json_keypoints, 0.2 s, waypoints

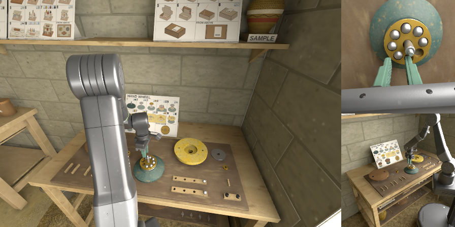R 448 -209 116, 0 0 -100, -74 67 0, 23. Base. Camera -92 -47 730, 72 -44 -54, -52 -85 0
{"arm": {"points": [448.4, -209.5, 235.9, 464.4, -223.5, 115.9, 432.2, -194.4, 116.0]}, "base": [0.0, 0.0, 0.000]}

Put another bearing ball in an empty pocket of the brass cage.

{"arm": {"points": [441.8, -215.1, 271.1, 459.5, -229.5, 151.0, 424.0, -199.6, 151.1]}, "base": [0.1, -0.1, 0.000]}
